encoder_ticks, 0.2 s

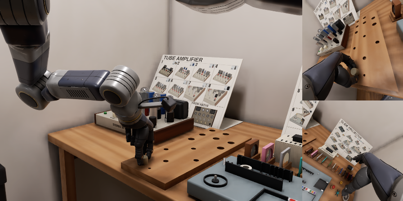R joints 65 79 -52 105 67 -98 27, 481 -313 332, 0 0 -100, 100 0 0, 96, tips 15 -12 123, 21 106 124, 4 106 125, -13 107 122, -28 104 102. L joints 54 43 -123 122 -1 -104 102, 339 136 37, 0 0 -100, -88 -47 0, 27, tips 15 -25 124, 24 -67 125, 6 -67 125, -10 -40 66, -21 -39 60. Torso joints 619. Base. Camera -147 -355 342, 71 67 -22, 69 -73 0
2784,2943,1457,3248,2811,938,2360,96,15,-12,123,21,106,124,4,106,125,-13,107,122,-28,104,102,2665,2535,649,3432,2033,865,3208,27,15,-25,124,24,-67,125,6,-67,125,-10,-40,66,-21,-39,60,619,0,0,2048

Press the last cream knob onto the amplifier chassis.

2784,2943,1457,3248,2811,938,2360,96,15,-12,123,21,106,124,4,106,125,-13,107,122,-28,104,102,2665,2535,649,3433,2033,865,3208,20,15,-28,124,24,-62,126,6,-62,125,-10,-40,66,-21,-39,60,619,0,0,2048
